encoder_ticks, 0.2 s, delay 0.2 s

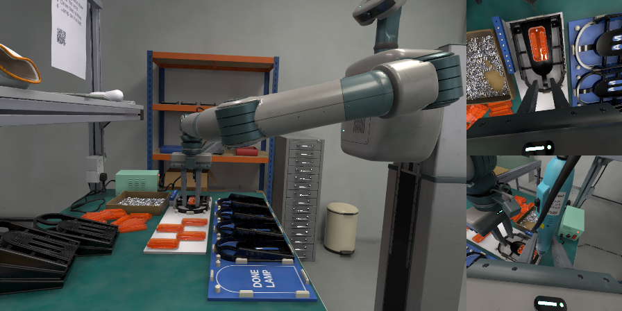R joints 71 62 -86 133 -155 57 -113, 630 -225 163, 76 28 -59, 35 -94 0, 36. L joints 76 4 -87 75 76 -88 -19, 632 -69 39, -1 0 -100, -100 0 1, 31. Torso joints 658. Base. Camera 531 885 328, -4 -99 -13, -100 3 4
2852,2752,1066,3556,287,2692,768,36,2912,2096,1056,2903,2913,1046,1831,31,658,0,0,2048

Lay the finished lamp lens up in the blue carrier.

2870,2887,1070,3538,376,2559,668,26,2896,2095,1050,2893,2899,1061,1825,31,658,0,0,2048
